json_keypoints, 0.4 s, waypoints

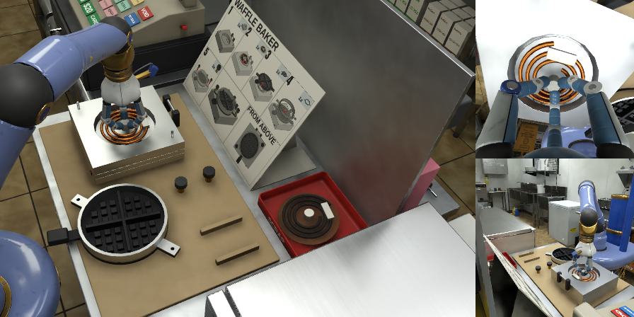R 478 276 84, 1 1 -100, -25 -97 -1, 14, tips 0 -18 144, 12 7 144, -12 7 143. Base. Camera 256 -578 938, 37 56 -74, 88 -46 8
{"arm": {"points": [477.3, 274.2, 203.7, 482.6, 292.1, 83.9, 473.8, 259.0, 83.5], "thumb": [0.0, -17.7, 144.2], "index": [12.1, 7.1, 143.5], "middle": [-11.9, 6.8, 143.1]}, "base": [0.0, 0.0, 0.000]}

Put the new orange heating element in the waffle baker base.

{"arm": {"points": [477.4, 274.7, 194.8, 482.7, 292.5, 75.1, 474.1, 259.7, 74.6], "thumb": [0.0, 3.3, 132.1], "index": [-9.9, -9.4, 124.9], "middle": [10.2, -8.2, 125.4]}, "base": [0.0, -0.2, 0.000]}
